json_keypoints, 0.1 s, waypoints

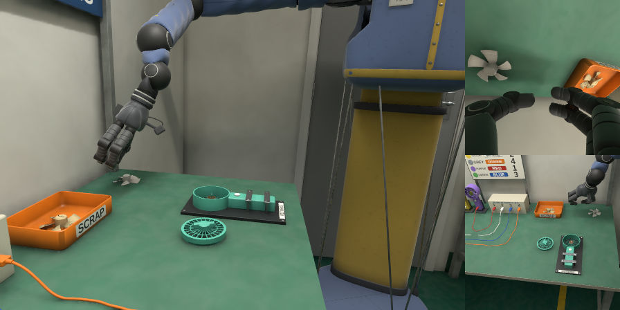R 750 -666 79, 43 -25 -87, 80 55 23, 24, tips 0 -24 158, 15 23 160, -15 22 160. Base. Camera 1256 -57 304, -87 -43 -25, -46 89 5
{"arm": {"points": [699.0, -636.2, 183.2, 732.2, -678.5, 73.7, 767.9, -654.1, 84.1], "thumb": [0.0, -24.3, 158.4], "index": [15.2, 22.8, 160.0], "middle": [-15.2, 22.4, 159.8]}, "base": [0.0, 0.0, 0.000]}

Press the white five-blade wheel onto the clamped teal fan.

{"arm": {"points": [676.0, -654.8, 189.6, 697.9, -691.3, 75.2, 733.9, -665.6, 82.7], "thumb": [0.0, -25.8, 158.4], "index": [15.2, 23.3, 160.1], "middle": [-15.2, 22.8, 159.9]}}
